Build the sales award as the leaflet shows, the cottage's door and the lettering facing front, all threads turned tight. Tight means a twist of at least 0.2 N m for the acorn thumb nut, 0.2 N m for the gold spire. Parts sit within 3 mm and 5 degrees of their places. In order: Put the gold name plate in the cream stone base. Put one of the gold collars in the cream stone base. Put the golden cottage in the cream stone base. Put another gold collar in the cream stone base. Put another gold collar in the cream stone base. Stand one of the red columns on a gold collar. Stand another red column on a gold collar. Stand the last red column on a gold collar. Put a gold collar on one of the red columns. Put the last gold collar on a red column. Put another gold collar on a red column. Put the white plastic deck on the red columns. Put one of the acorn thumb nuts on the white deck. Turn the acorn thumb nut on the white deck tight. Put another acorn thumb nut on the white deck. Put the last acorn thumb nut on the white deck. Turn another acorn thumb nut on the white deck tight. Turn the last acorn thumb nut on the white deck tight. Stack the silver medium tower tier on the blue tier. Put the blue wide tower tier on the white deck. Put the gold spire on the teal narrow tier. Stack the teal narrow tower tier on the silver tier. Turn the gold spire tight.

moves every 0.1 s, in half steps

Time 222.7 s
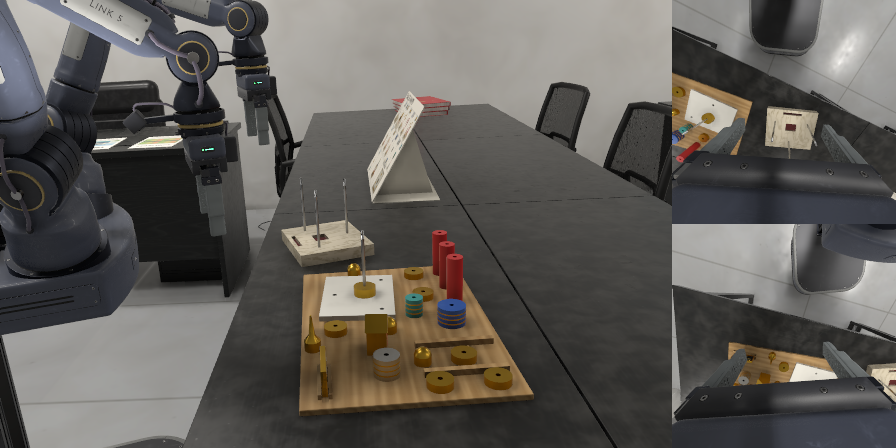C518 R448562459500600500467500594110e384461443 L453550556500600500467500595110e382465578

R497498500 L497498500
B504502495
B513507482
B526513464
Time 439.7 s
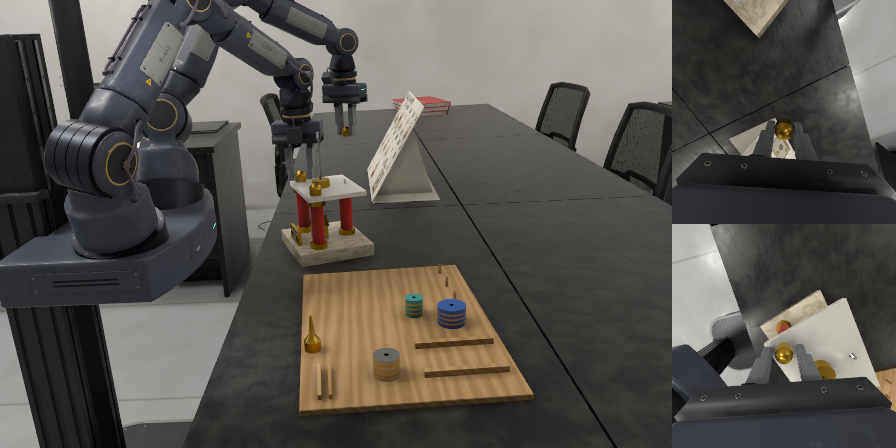C518 R470579589500600500599500486035e427481537 L498565648501600500415501553025e433472618

hold
hold
hold
hold
R497498498500454500500e521502488
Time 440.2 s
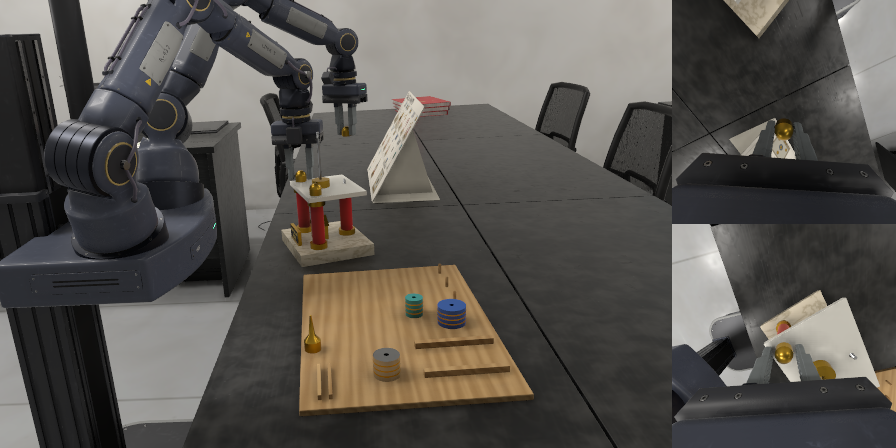C518 R470579589500600500599500488033e427480536 L498565648501600500415501553025e433472618

R497498498500408500500
R500498497500382500500
R498498499500382500500
R498498499500382500500
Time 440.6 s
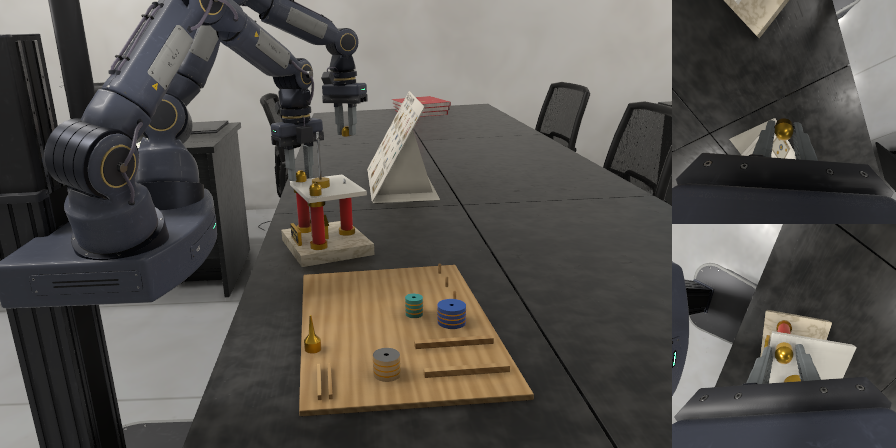C518 R470579589500600500577500563033e433481532 L498565648501600500415501553025e433472618

R498498499500380500500
R498498499500382500500
R498500499500382500500
R497500498500382500500
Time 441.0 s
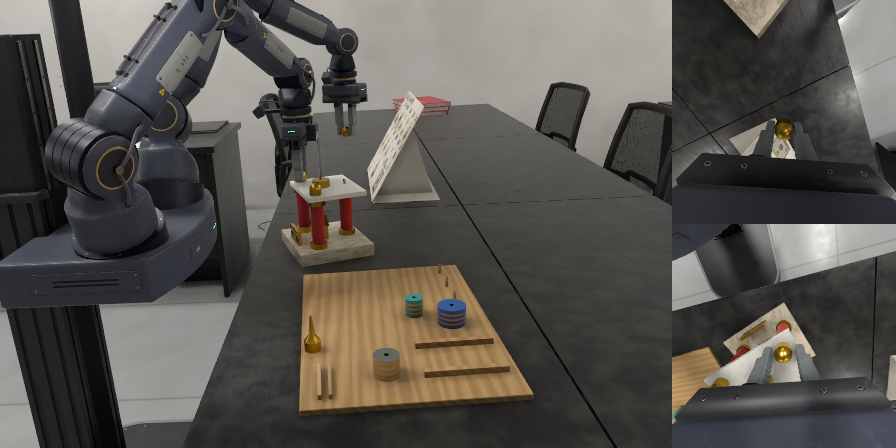C518 R470579589500600500505500600033e440482527 L498565648501600500415501553025e433472618

R498500496500380500500
R498498496500380500500
R498498499500382500500e538518478
R498498499500384500500
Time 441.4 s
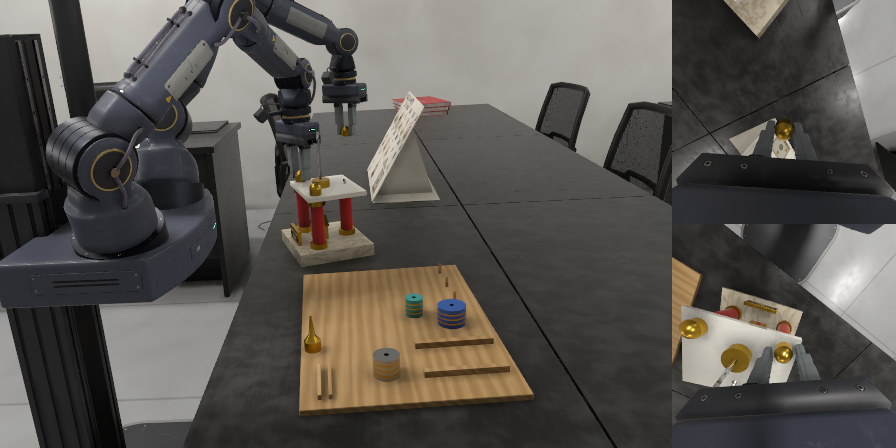C518 R470579589500600500429500571033e447485523 L498565648501600500415501553025e433472618

R498500499500384500500
R497500498500382500500
R497498498500382500500
R498498499501384498500
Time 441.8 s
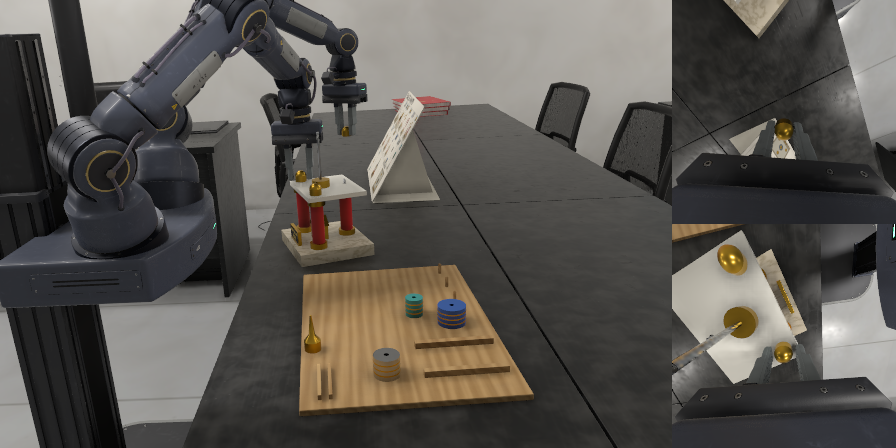C518 R470579589500600500400500494033e453488519 L498565648501600500415501553025e433472618

R500498497500382500500
R498500496500382500500
R498500499500382500500
R498498499500384500500e527528487
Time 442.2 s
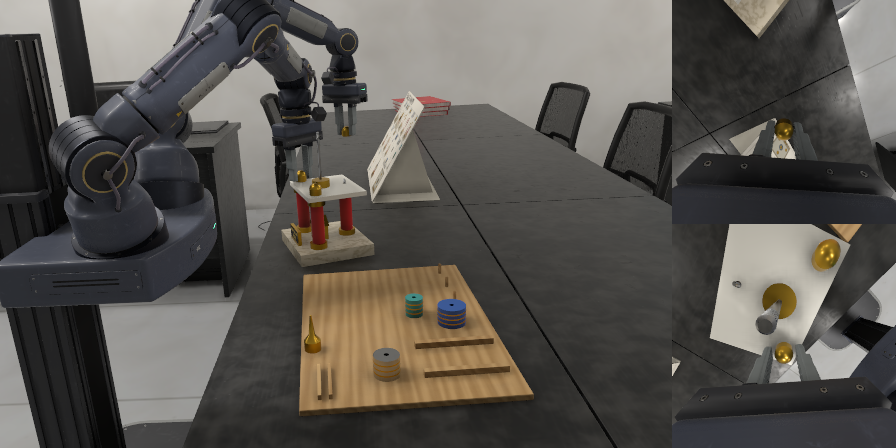C518 R470579589500600500436500423033e458492516 L498565648501600500415501553025e433472618

R498498499500380500500
R497500498500380500500
R497500498500384500500
R498498499500382500500
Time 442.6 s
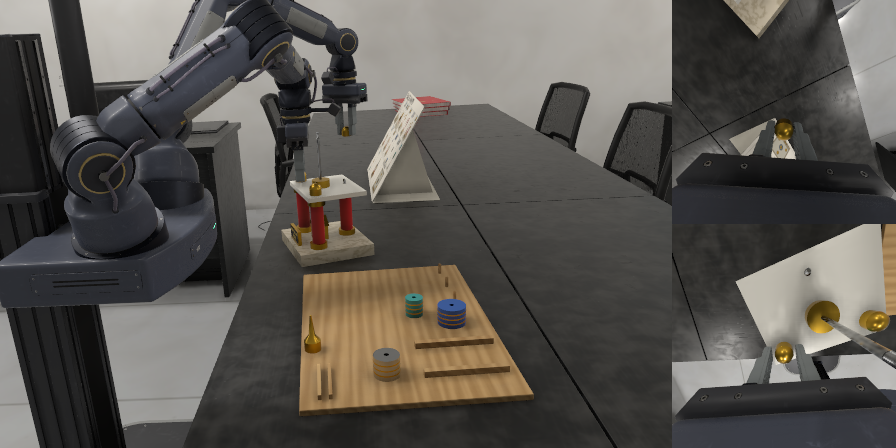C518 R470579589500600500504500400033e463498514 L498565648501600500415501553025e433472618

R498498499501380498500
R498498499501380498500e521530491
R497500498500390500488
R498498499500428500500
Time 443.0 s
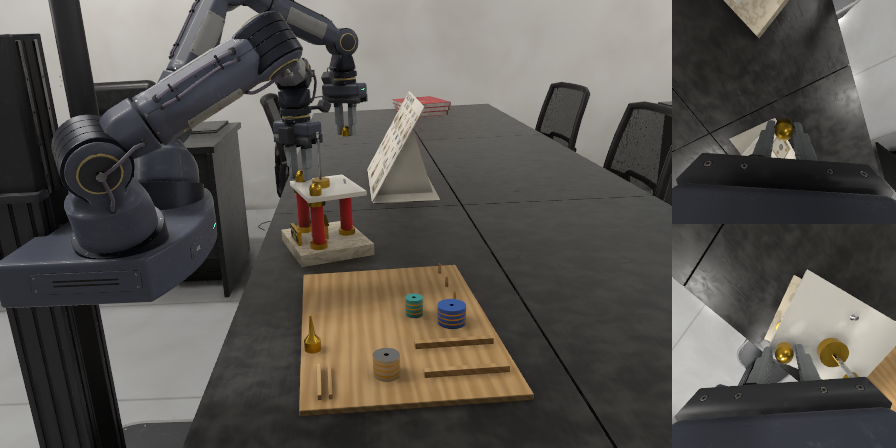C518 R470579589500600500580500441033e466503512 L498565648501600500415501553025e433472618

R498498499500476500500
R498498499500538500500
R497498498500588500500
R497498498500614500500
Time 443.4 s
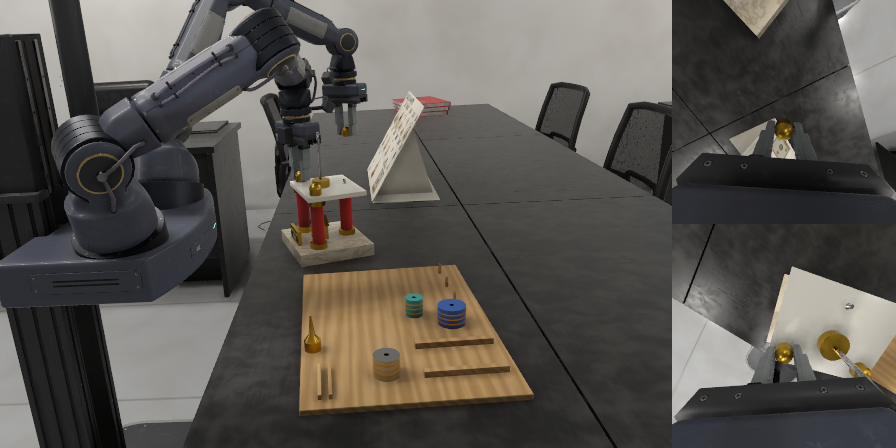C518 R470579589500600500556500417025e465502513 L498565648501600500415501553025e433472618

R497498498500618500494e485480507
R497498498500620500500
R497498498501618498500
R496498499501620498500
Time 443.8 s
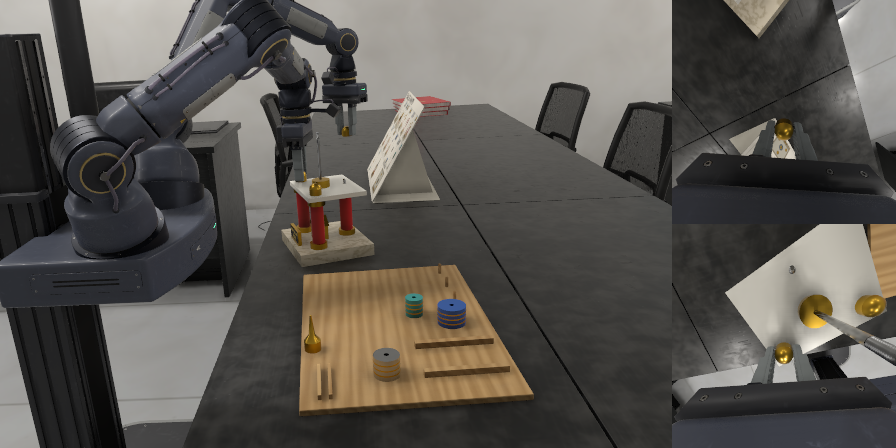C518 R470579589500600500475500403025e462497514 L498565648501600500415501553025e433472618

R497498500500618500500
R497498500502618501500
R497498500502620501500
R497498500500620500500e479482512
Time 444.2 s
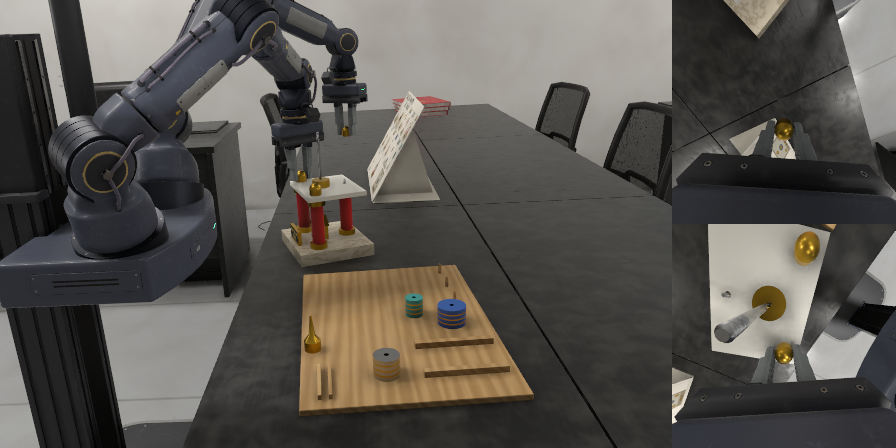C518 R470579589500600500412500453025e457491517 L498565648501600500415501553025e433472618

R497498500500618500500
R497498500500618500500
R497498500501620498500
R497498500501618498500
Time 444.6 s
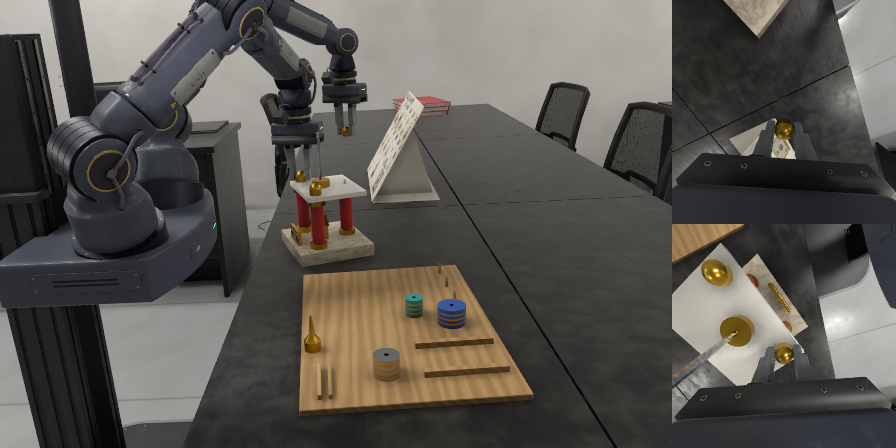C518 R470579589500600500406500534025e452488520 L498565648501600500415501553025e433472618

R498498499501620498500
R498498499500620500500
R498498499500618500500
R498498499501618498500
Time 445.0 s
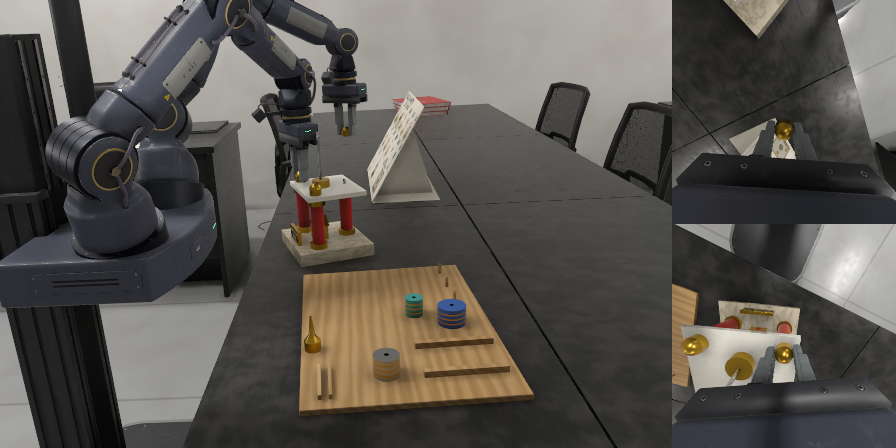C518 R470579589500600500462500592025e445484524 L498565648501600500415501553025e433472619

R498498499501620498500e471490519
R498498499501618498500
R498498499500618500500
R498498499500620500500
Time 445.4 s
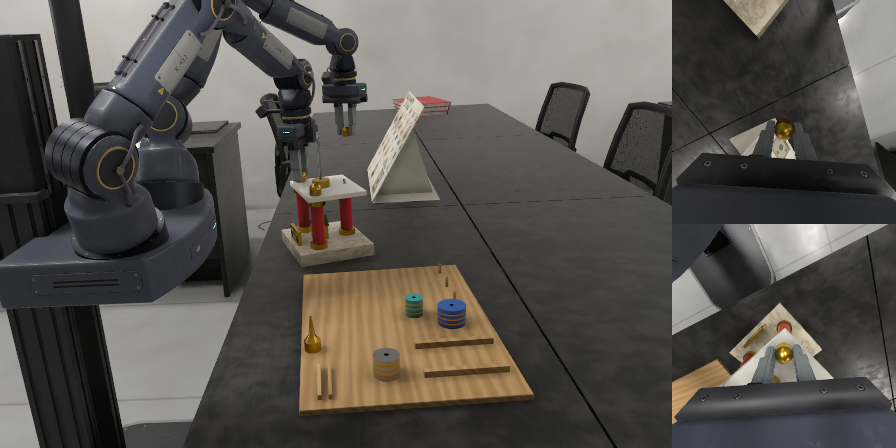C518 R470579589500600500544500590025e439482528 L498565648501600500415501553025e433472618

R498498499500618500500
R498498499500618500500
R498498499500618500500
R498498499500618500500
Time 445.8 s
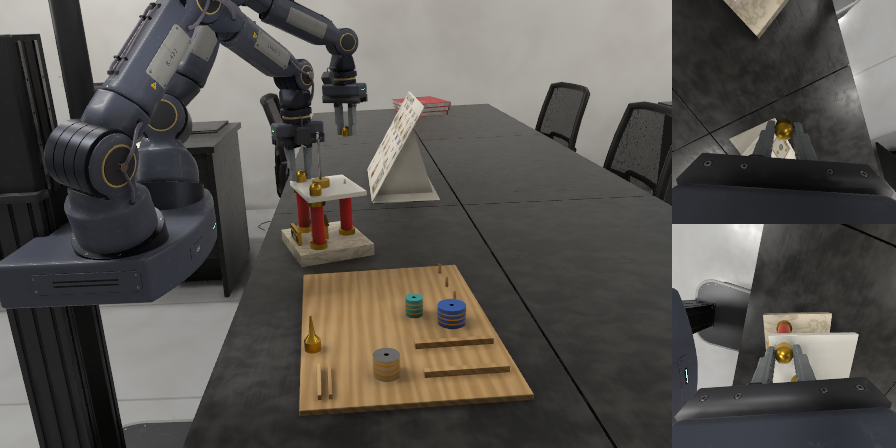C518 R470579589500600500593500538025e432481533 L498565648501600500415501553025e433472618

R498498499500610500510
R498498499498572499508
R498498499498532499500
hold
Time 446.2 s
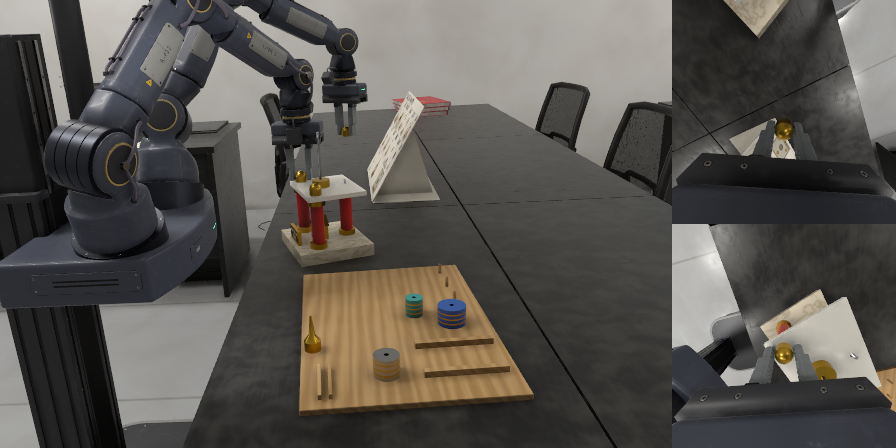C518 R470579589500600500599500485033e427481536 L498565648501600500415501553025e433472618

hold
hold
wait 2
R497498498500458500500
R497498498500414500500e532498476
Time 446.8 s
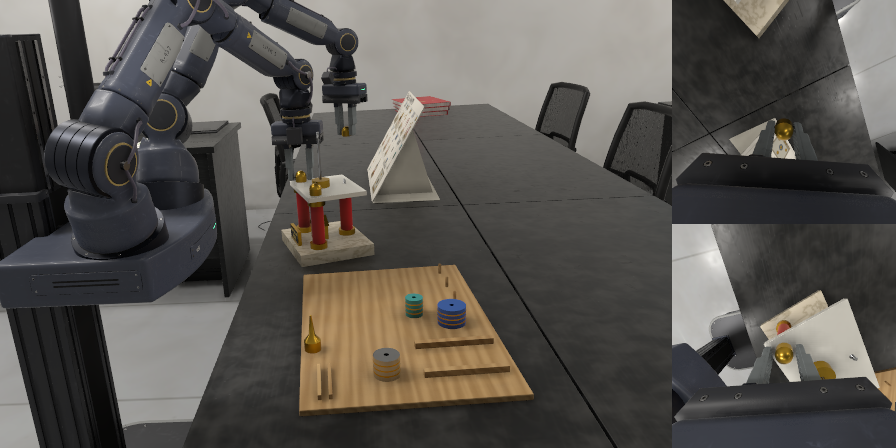C518 R470579589500600500599500487033e428481536 L498565648501600500415501553025e433472618

R500498497500392500500
R500498497500390500500
R498498499500390500500
R497498498502390501500
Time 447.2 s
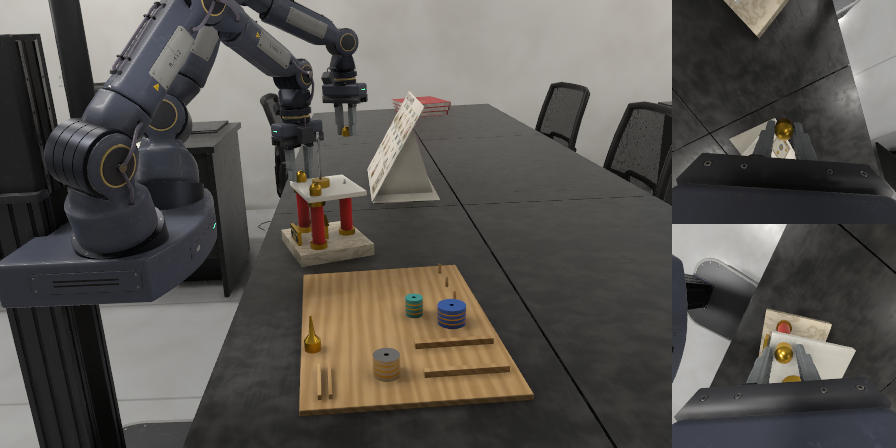C518 R470579589500600500575500566033e435481531 L498565648501600500415501553025e433472618

R498498499502390501500
R498498499500390500500
R498500499500390500500
R497500498500390500500
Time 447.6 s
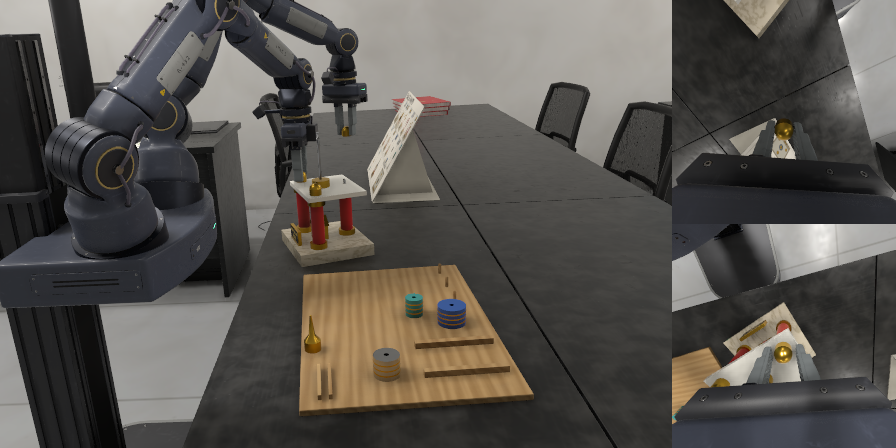C518 R470579589500600500507500600033e441482526 L498565648501600500415501553025e433472618

R498500496500390500500
R497498498500388500500
R498498499500390500500
R498498499500390500500
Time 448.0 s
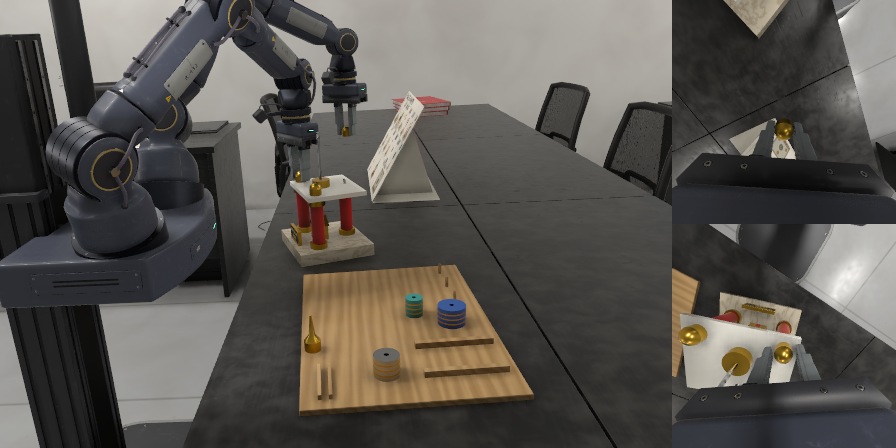C518 R470579589500600500435500576033e447485523 L498565648501600500415501553025e433472618

R500498497500390500500
R498500499500390500500e531522481
R497500498500388500500
R497500498500388500500
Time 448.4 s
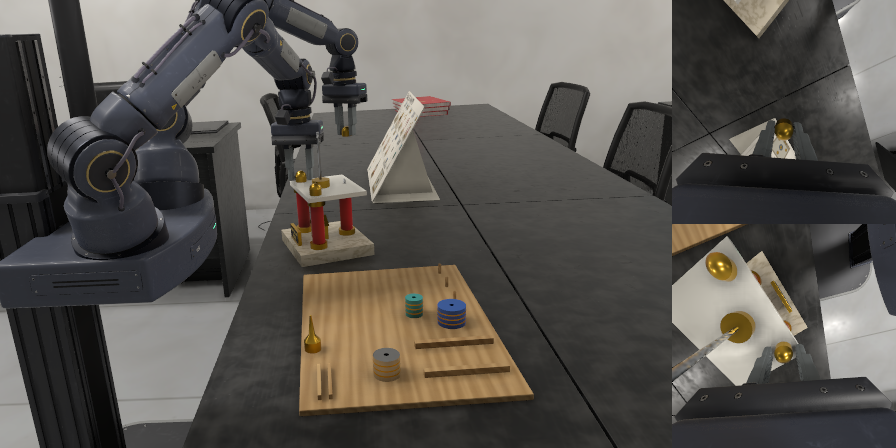C518 R470579589500600500400500507033e453489519 L498565648501600500415501553025e433472618

R497498498500390500500
R498498499500390500500
R498498499500390500500
R498498499501390498500
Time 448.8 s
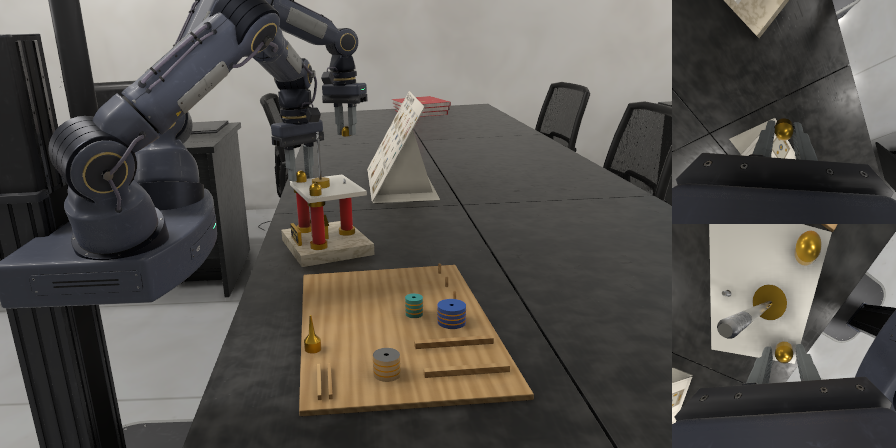C518 R470579589500600500424500435033e458493517 L498565648501600500415501553025e433472618

R497500498500388500500
R497500498500388500500e525528489
R498498499500390500500
R500498497500392500500
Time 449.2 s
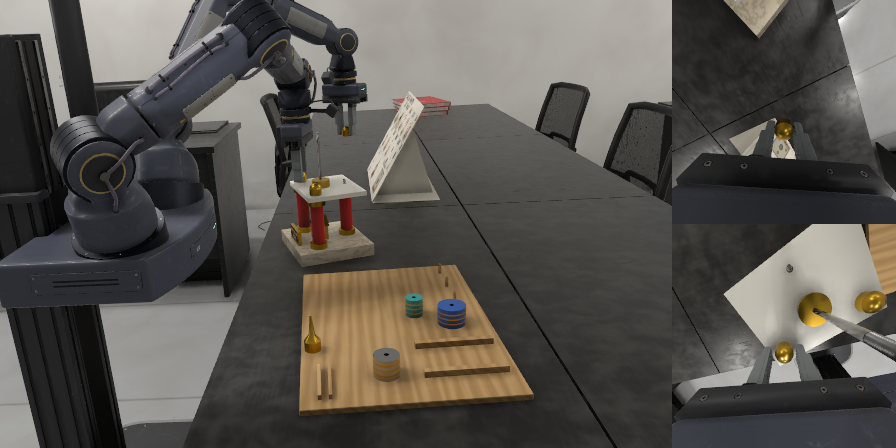C518 R470579589500600500492500400033e462497514 L498565648501600500415501553025e433472618

R498498499500390500500
R498500499500388500500
R497500498500388500500e519528491
R498498496500396500487
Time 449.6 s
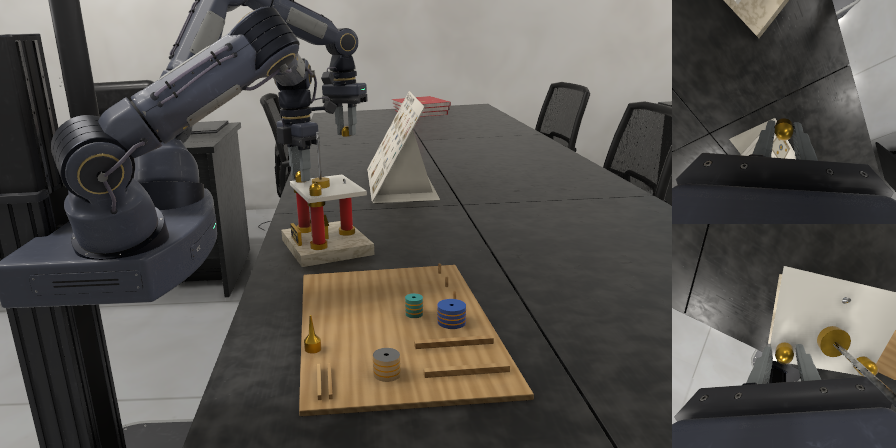C518 R470579589500600500564500424033e466502513 L498565648501600500415501553025e433472618

R498498499500432500500
R498498499500478500500
R498498499500540500500
R497498498501588498500
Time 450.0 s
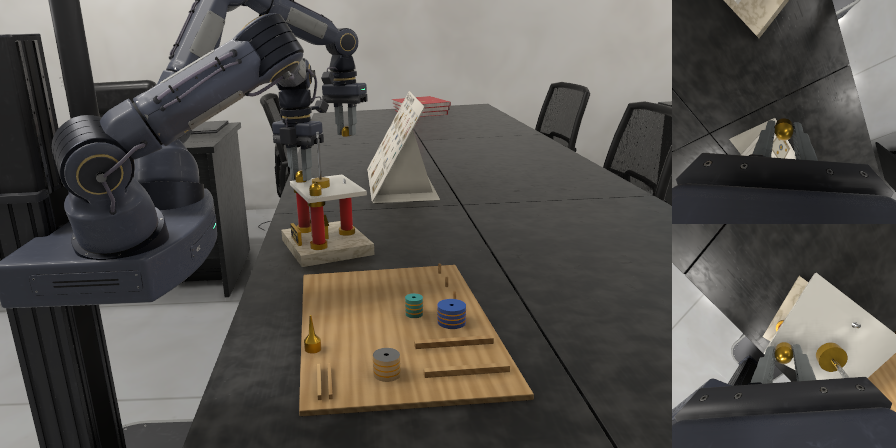C518 R470579589500600500578500437025e466503512 L498565648501600500415501553025e433472618

R497498498501614498500
R497498498500618500500e485480507
R497498498502620501494
R497498498500618500500
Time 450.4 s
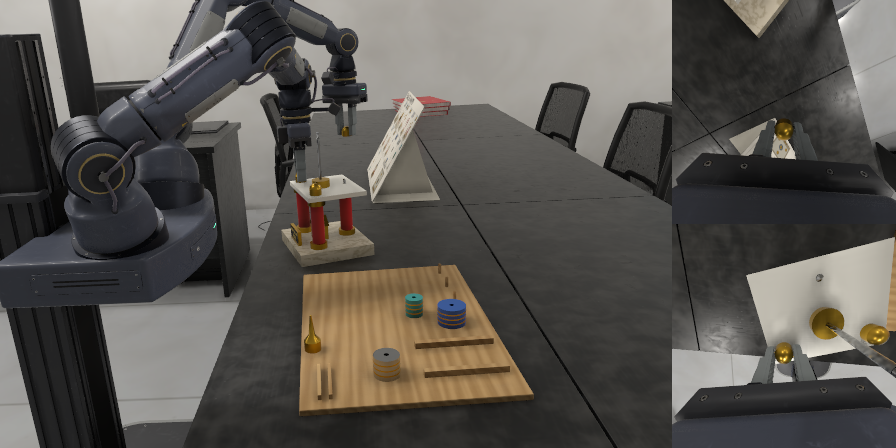C518 R470579589500600500518500402025e463498514 L498565648501600500415501553025e433472618

R496498499500618500500
R497498500500620500500
R497498500500618500500e482482511
R497498500500620500500
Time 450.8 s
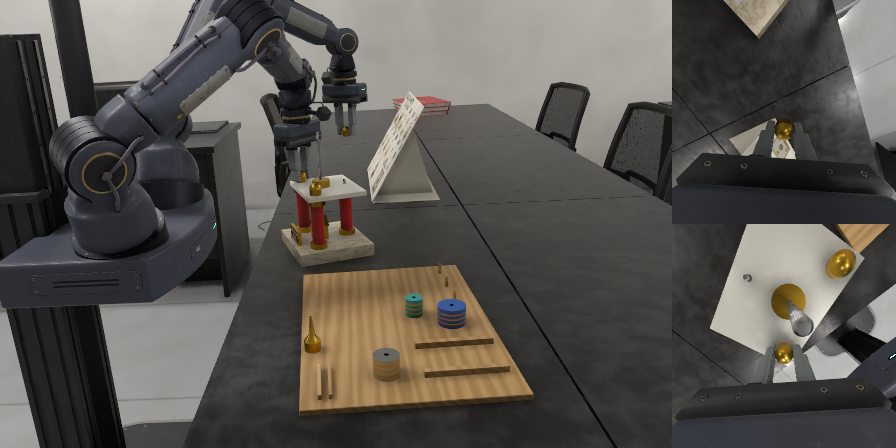C518 R470579589500600500431500427025e459493516 L498565648501600500415501553025e433472618

R497498500500620500500
R497498500500620500500
R497498500501618498500
R497498500501618498500
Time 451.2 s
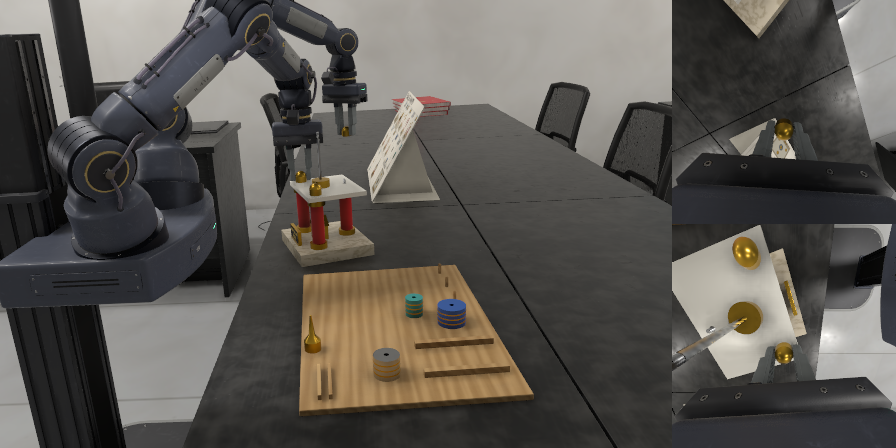C518 R470579589500600500400500502025e453489519 L498565648501600500415501553025e433472618

R497498500501620498500
R497498500501616498500
R498498499500618500500
R498498499500616500500e475490517
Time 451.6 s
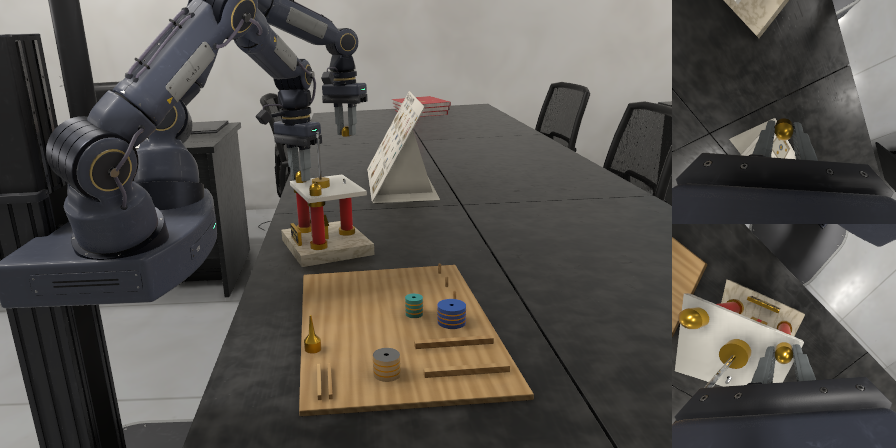C518 R470579589500600500427500569025e447485523 L498565648501600500415501553025e433472618

R498498499501618498500
R498498499501620498500
R498498499501620498500
R498498499500620500500
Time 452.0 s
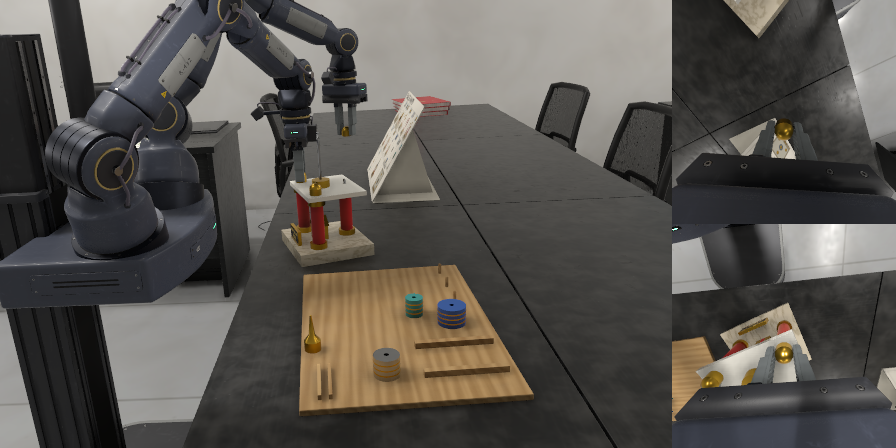C518 R470579589500600500502500600025e441482526 L498565648501600500415501553025e433472618

R498498499500620500500
R498498499500616500500
R498498499501616498500
R498498499501620498500
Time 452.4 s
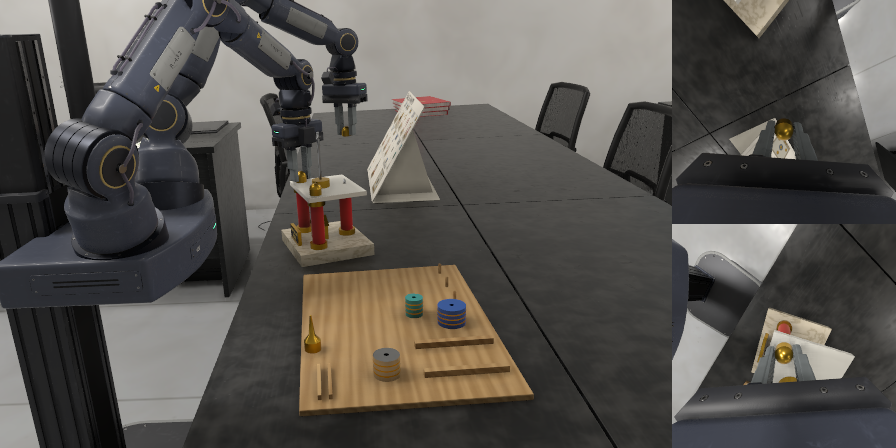C518 R470579589500600500576500565025e434481531 L498565648501600500415501553025e433472618

R498498499500618500500
R498498499500612500510e474500523
R498498499500574500508
R498498499500532500500
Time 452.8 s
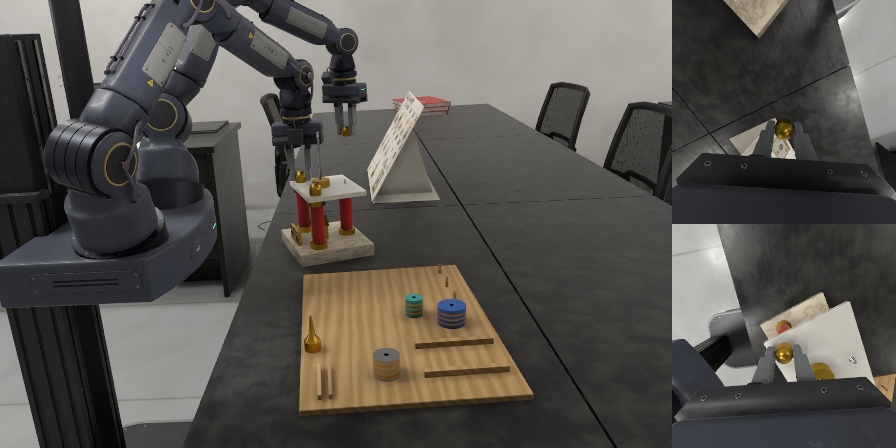C518 R470579589500600500599500489025e428481536 L498565648501600500415501553025e433472618

hold
hold
hold
hold
hold
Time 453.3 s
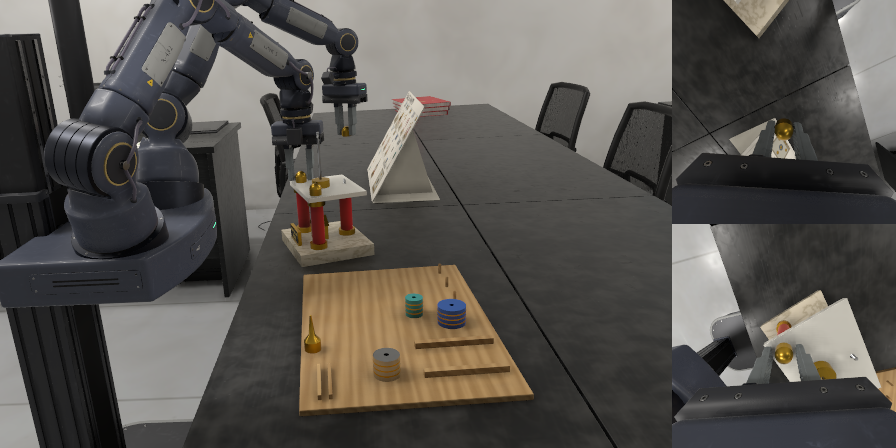C518 R470579589500600500599500486033e428481536 L498565648501600500415501553025e433472618

R497498498500458500500
R497498498500414500500
R500498497501392498500
R500498497501388498500
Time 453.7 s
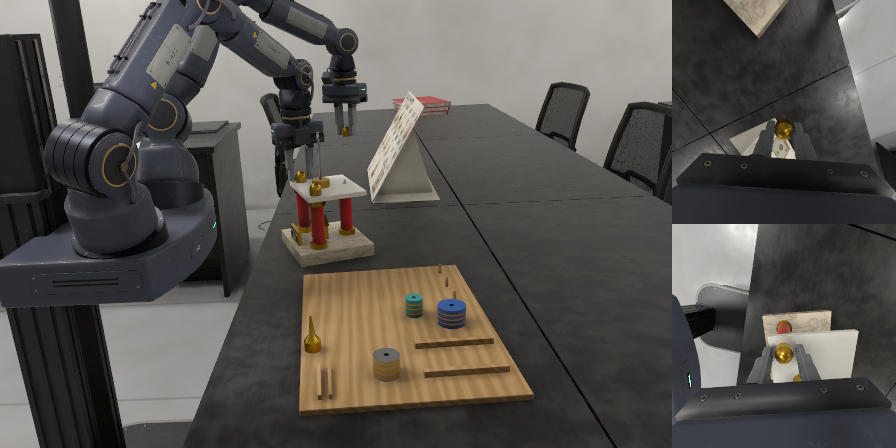C518 R470579589500600500595500533033e432480533 L498565648501600500415501553025e433472618

R498498499500388500500
R498498499500388500500
R498500499500388500500
R498498496500388500500
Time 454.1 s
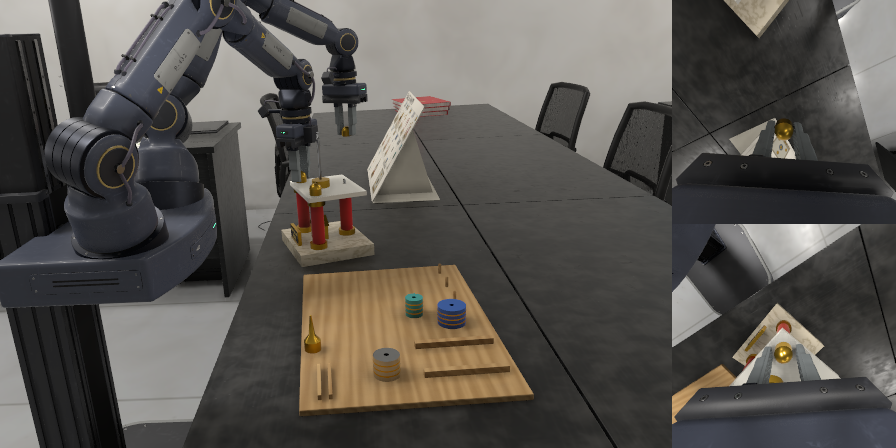C518 R470579589500600500534500594033e438481528 L498565648501600500415501553025e433472618

R497498498500390500500
R498498499500390500500e535516479
R498500499500390500500
R500500497500390500500
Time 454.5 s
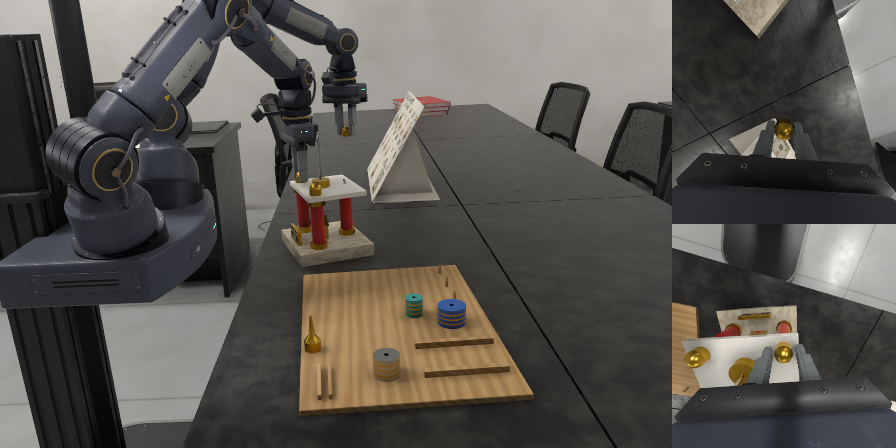C518 R470579589500600500457500590033e445484524 L498565648501600500415501553025e433472618

R497498498500392500500
R497498498500392500500
R498500499500388500500
R498500499500388500500
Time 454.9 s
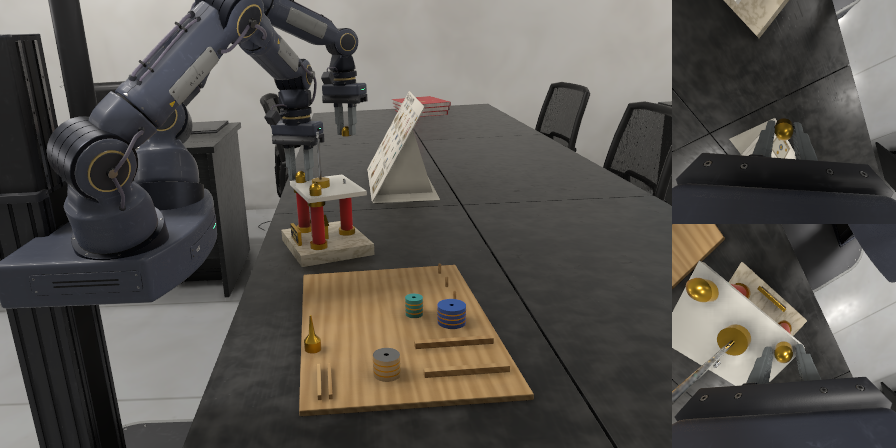C518 R470579589500600500406500535033e451487521 L498565648501600500415501553025e433472618

R497500498500390500500
R497498498501388498500
R500498497501390498500e529524484
R500498497500390500500
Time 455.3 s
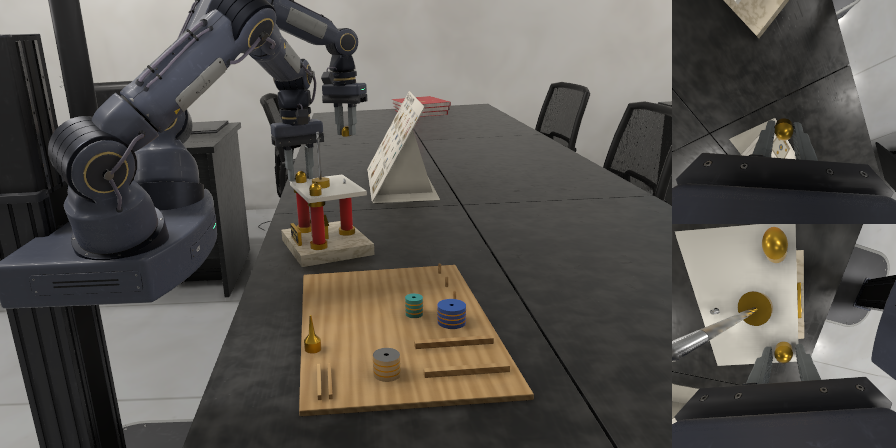C518 R470579589500600500409500458033e456491517 L498565648501600500415501553025e433472618

R498500499500392500500
R498498499500390500500
R497498498500390500500
R498498499500388500500
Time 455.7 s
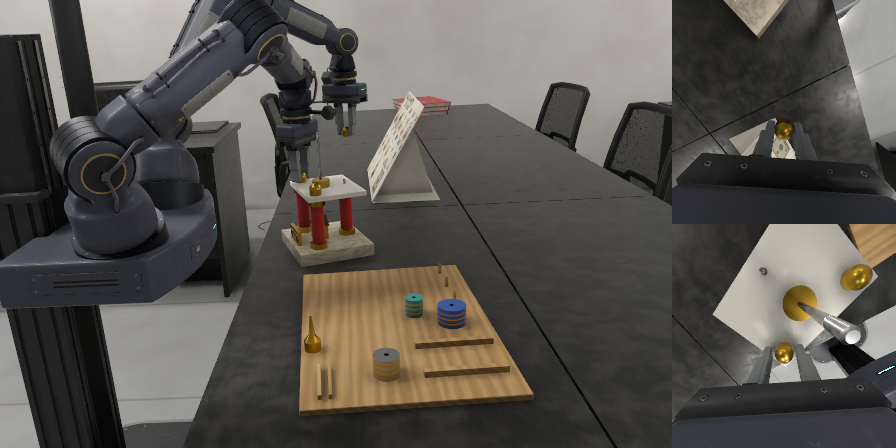C518 R470579589500600500455500410033e460495515 L498565648501600500415501553025e433472618

R497500498500390500500
R498500499500390500500e521528491
R497498498501390498500
R498498499501390498500
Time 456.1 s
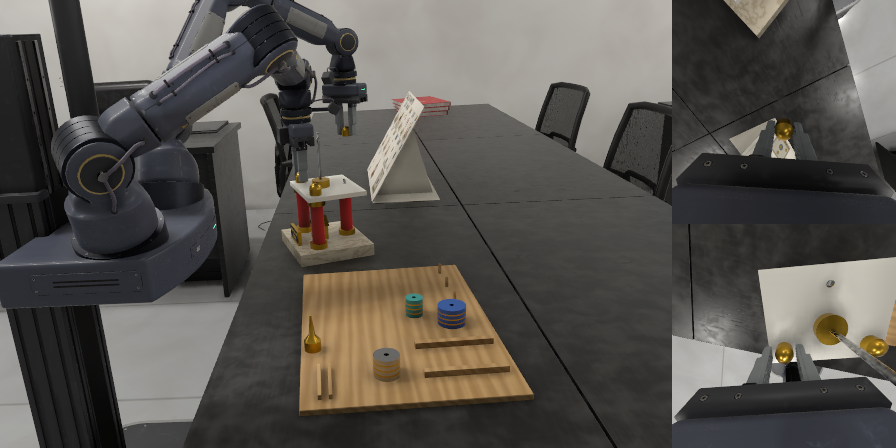C518 R470579589500600500541500409033e464500513 L498565648501600500415501553025e433472618

R497498498500390500500
R498498499500398500500
R500500497500432500500
R497500498500474500500
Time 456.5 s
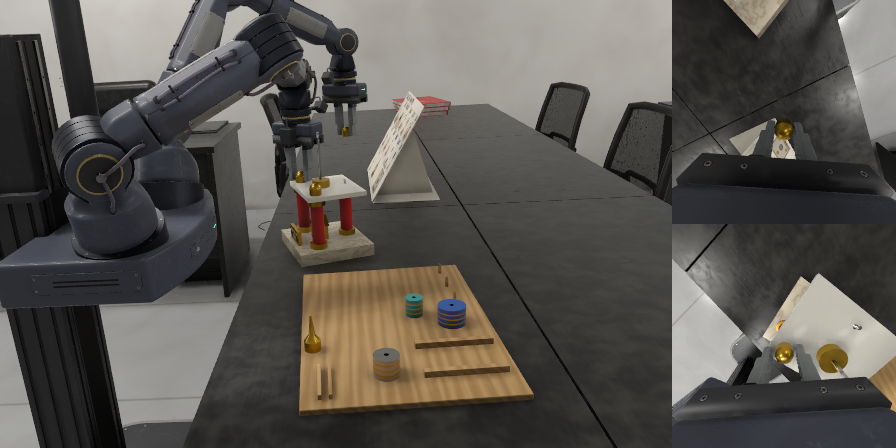C518 R470579589500600500584500445033e467504512 L498565648501600500415501553025e433472618

hold
R498498499500500500467
hold
hold
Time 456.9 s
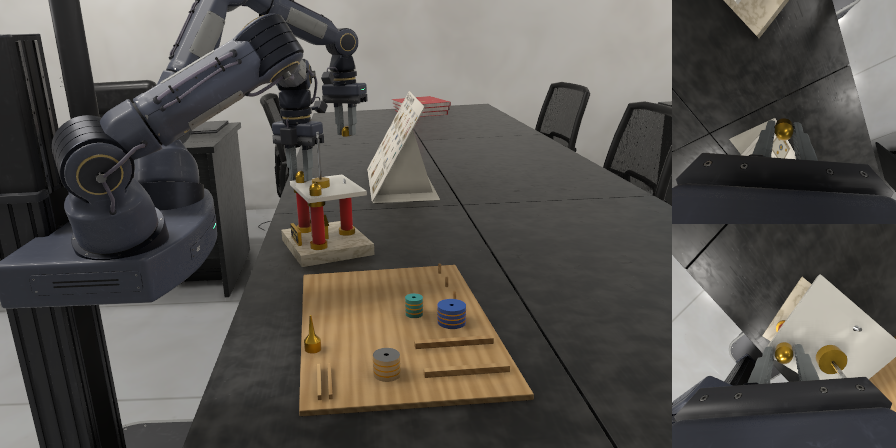C518 R470579589500600500585500447025e467504512 L498565648501600500415501553025e433472618

hold
hold
hold
R497498498501508498500e503504500
R497500498501546498500e499498502
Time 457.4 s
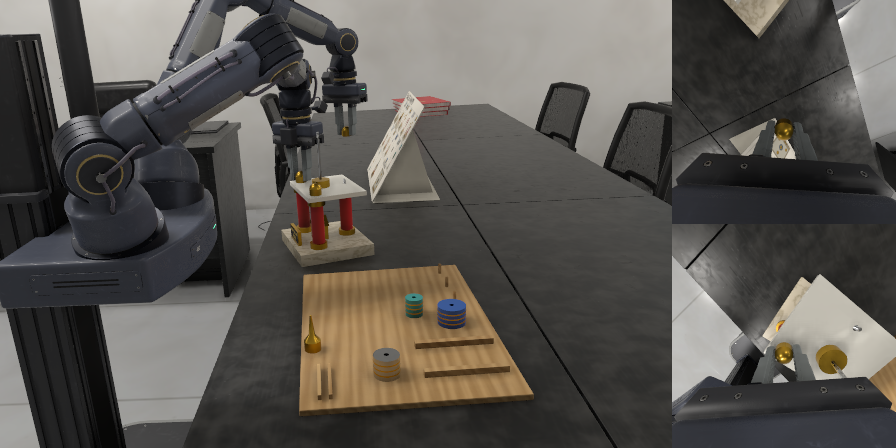C518 R470579589500600500584500446024e467504512 L498565648501600500415501553025e433472618

R497500498500588500500
R497502498500614500500
R497502498500618500500
R497504498500618500500
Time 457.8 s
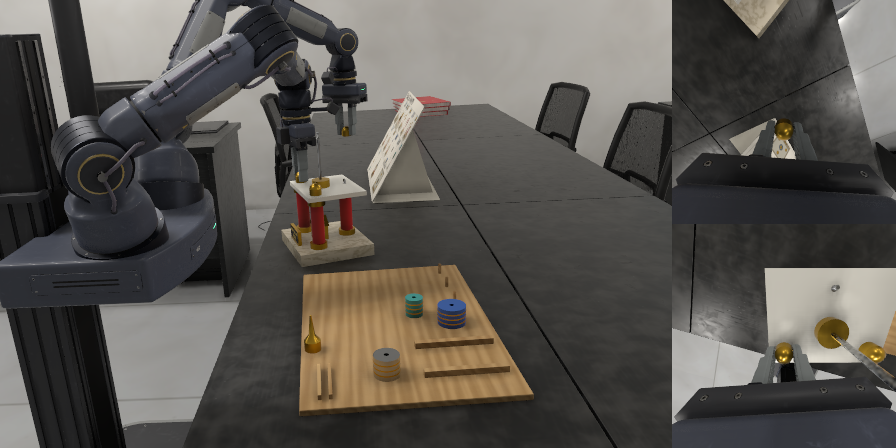C518 R470579589500600500529500404024e464500513 L498565648501600500415501553025e433472618

R497504498500620500500e485482511
R497504498500620500500
R497504500500620500500
R497504500500620500500
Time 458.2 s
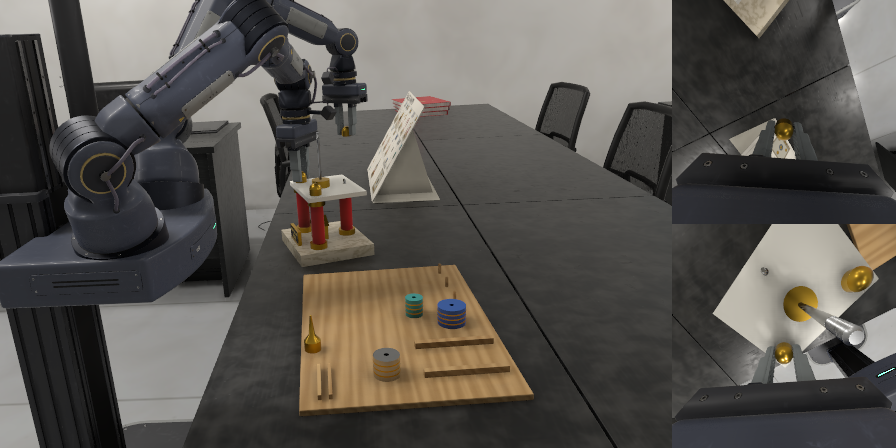C518 R470580589500600500448500415024e460495515 L498565648501600500415501553025e433472618

R497504500500618500500
R497504500500618500500
R497504500501618498500
R497504500501620498500e478484514
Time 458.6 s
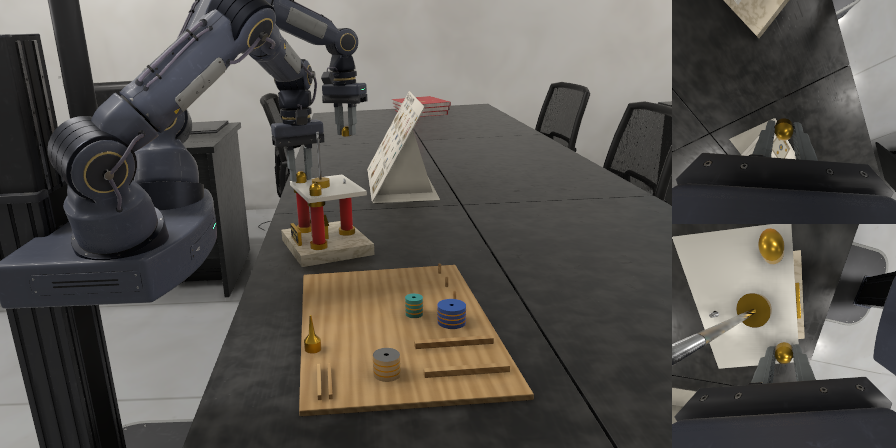C518 R470580589500600500402500481024e455490518 L498565648501600500415501553025e433472618

R497504500501620498500
R497504500502620501500
R497504500502620501500
R498504499501620498500
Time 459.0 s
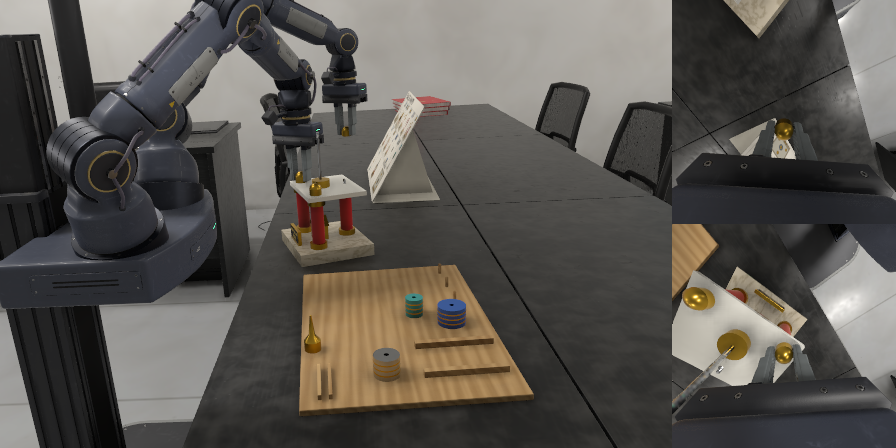C518 R470580589500600500420500560024e450487521 L498565648501600500415501553025e433472618

R498504499501620498500
R498502499500620500500
R498502499500620500500
R498502499500618500500
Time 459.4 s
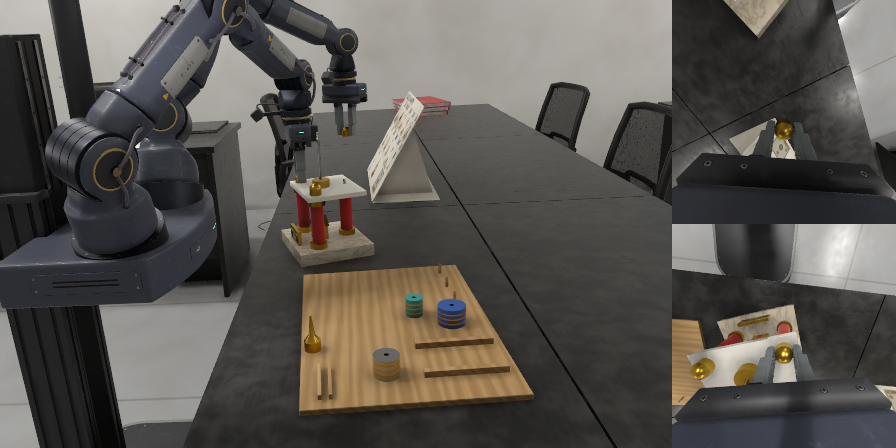C518 R470580589500600500491500600024e443483525 L498565648501600500415501553025e433472618

R498502499501618498500
R498502499501620498500
R498502499501620498500e474496523
R498502499500620500500
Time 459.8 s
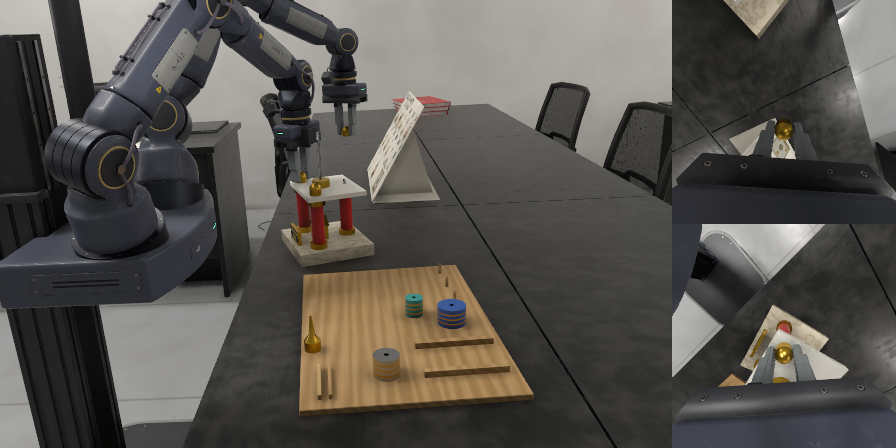C518 R470580589500600500559500581025e436481530 L498565648501600500415501553025e433472618

R498502499500622500500
R498500499501620498500
R498500499501614498500
R499500494500576500500
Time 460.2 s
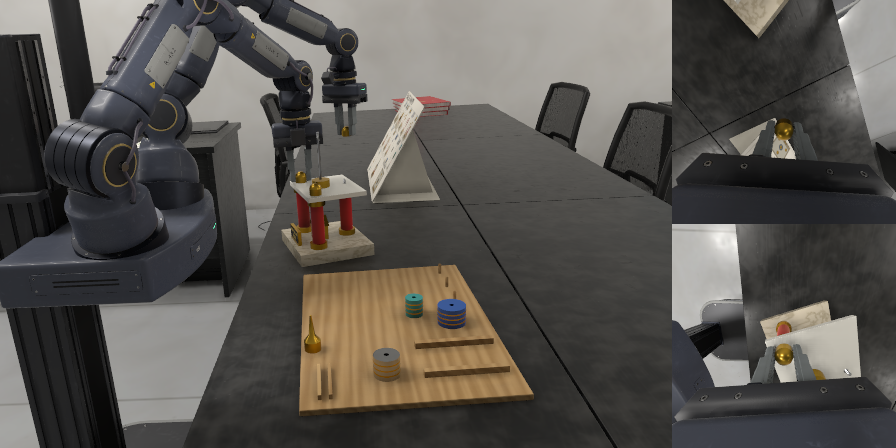C518 R470580589500600500600500502026e430481535 L498565648501600500415501553025e433472618

R498500496
hold
R497500498500502500500
R497500498500502500510
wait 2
